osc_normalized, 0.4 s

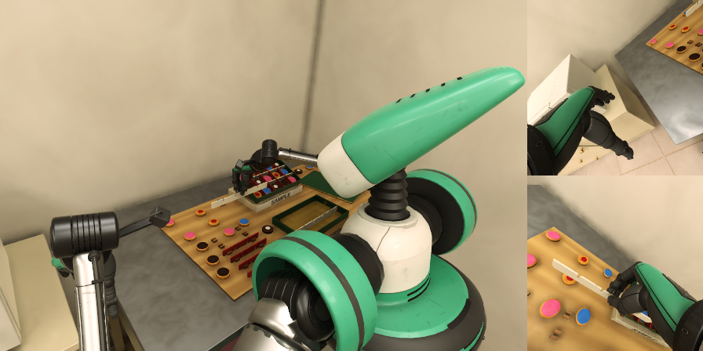R 631 -101 134, 6 0 -100, 100 4 6, 0, tips 15 38 124, 24 52 125, 6 53 125, -10 42 58, -22 41 52. L 334 428 247, 0 0 -100, -100 0 0, 96, tips 15 12 123, 21 -106 124, 4 -106 125, -13 -107 122, -28 -104 102. Base. Camera -135 485 689, 66 -60 -45, -65 -76 6

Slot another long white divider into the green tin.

[-0.328, -0.514, -0.065, -0.003, -0.003, 0.013, 1.00, 0.000, 0.000, 0.000, 0.000, 0.000, 0.000, 0.000, 0.000, 0.000, 0.000, 0.000, 0.000, 0.000, 0.000, 0.000, 0.000, 0.000, 0.000, 0.000, 0.000, 0.000, -1.00, 0.000, 0.000, 0.000, 0.000, 0.000, 0.000, 0.000, 0.000, 0.000, 0.000, 0.000, 0.000, 0.000, 0.000, 0.000, 0.000, 0.000, 0.000]
